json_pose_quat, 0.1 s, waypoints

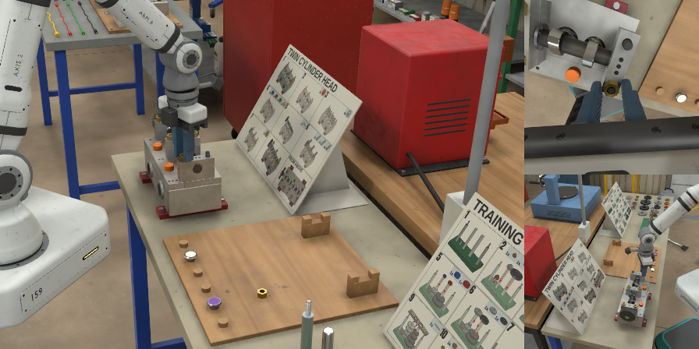R 225 378 149, 0 1 -100, 94 -34 -1, 23. Base. Camera 1043 -884 871, -40 80 -46, 89 46 2
{"arm": {"position": [0.225, 0.378, 0.149], "rotation": [0.004, -0.818, -0.576, -0.001], "gripper": 0.023}, "base": [0.000, 0.000, 0.000]}

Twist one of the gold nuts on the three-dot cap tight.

{"arm": {"position": [0.225, 0.378, 0.150], "rotation": [0.004, -0.779, -0.627, 0.000], "gripper": 0.000}}
